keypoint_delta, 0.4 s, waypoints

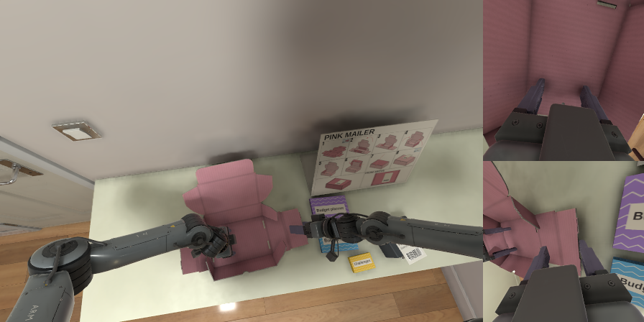R 218 873 91, -52 85 10, 84 49 24, 61. L -47 910 41, 19 98 4, 21 0 -98, 72. Base. Head -12 68. Camera 928, 0 92 38, 100 0 0

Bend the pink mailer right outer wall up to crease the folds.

R535519506451403491398449480 L501507499504500500503500500
